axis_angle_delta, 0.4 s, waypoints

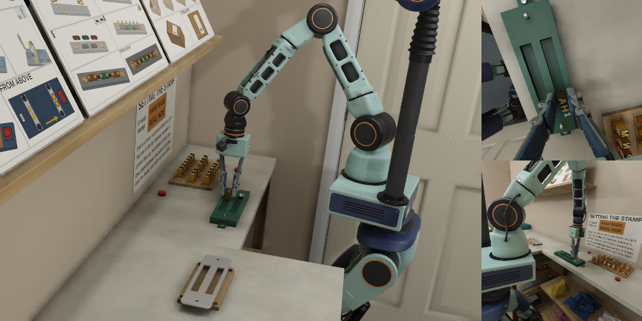R 426 119 870, -1 0 -100, 97 22 0, 21. Base. Camera -293 1864 1665, 34 -87 -35, -91 -40 10

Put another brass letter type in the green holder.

position: 0.6 -0.4 2.4; gripper: 2.4
base: 0.0 0.0 0.0
